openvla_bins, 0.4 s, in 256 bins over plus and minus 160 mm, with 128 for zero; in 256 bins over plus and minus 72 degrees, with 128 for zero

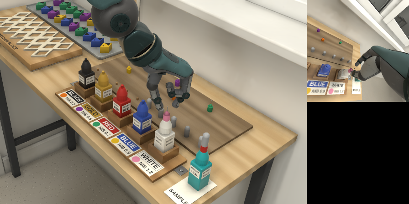R 30 2 789, -6 80 59, 96 -12 27, 9, tips 15 30 124, 16 64 125, 7 44 70. Camera 606, 6 -81 -58

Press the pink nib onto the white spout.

129 126 127 128 128 128 29 128 128 128 128 128 128 128 128 129
